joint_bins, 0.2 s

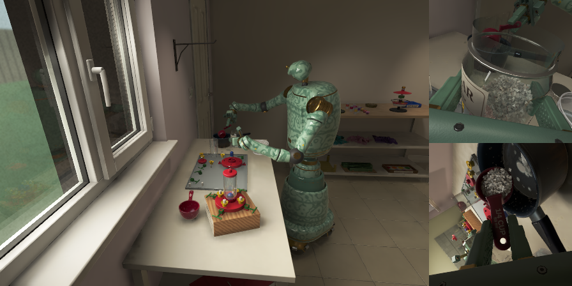R joints 47 51 -35 92 121 -70 -110, 570 -229 942, 34 76 -55, -41 -41 -82, 21. L joints 37 20 -20 88 118 -79 138, 547 60 943, 17 -96 -21, -98 -17 0, 78. Torso joints 294. Base. Camera 754 1588 1525, -4 -93 -37, -100 5 -4

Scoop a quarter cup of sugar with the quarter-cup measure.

100 124 151 125 153 151 110 0 128 128 128 128 128 128 128 157 128 128 128 128
